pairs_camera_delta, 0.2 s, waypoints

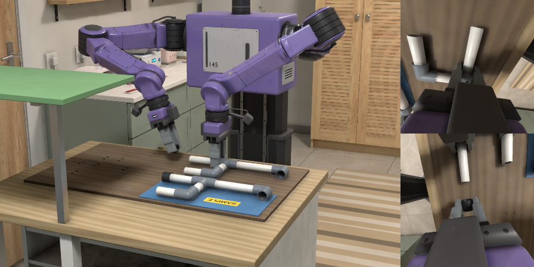R -78 39 1886, 33 93 14, -35 26 -90, 27. L 50 81 1838, 1 96 27, 41 -25 88, 27. Base. Camera 595, -1 -96 -27

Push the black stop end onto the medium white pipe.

R: position x=+1 y=+22 z=+6 rotation rx=-0.4 ry=+3.5 rz=+0.8 grip=-27 | L: position x=+0 y=+0 z=+0 rotation rx=-0.1 ry=+0.0 rz=+0.0 grip=-27
